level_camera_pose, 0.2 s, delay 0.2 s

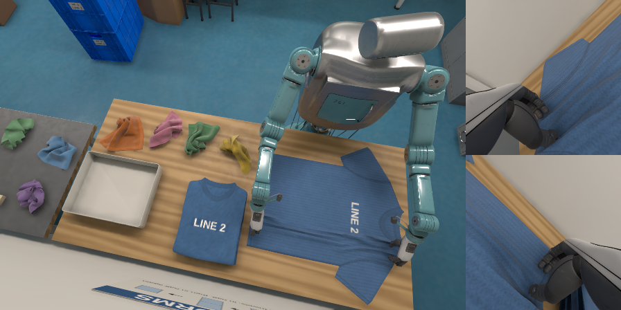R 97 1186 128, 0 100 -1, -20 -1 -98, 34, tips 15 22 124, 21 71 126, 4 71 125. L 687 1186 9, 0 100 -1, 20 1 98, 34, tips 15 -22 124, 21 -71 125, 4 -71 125. Base. Camera 1982, -1 93 37, 100 1 0
R524796282500600499480499402034t500500500i500500500m500500500 L672796252500600499520501598034t500500500i500500500m500500500 B500500500

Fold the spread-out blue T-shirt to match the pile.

R524798282500600500481500402000t505541485i499475491m500486495 L672798253500600499520501598000t505460485i499527491m501515495
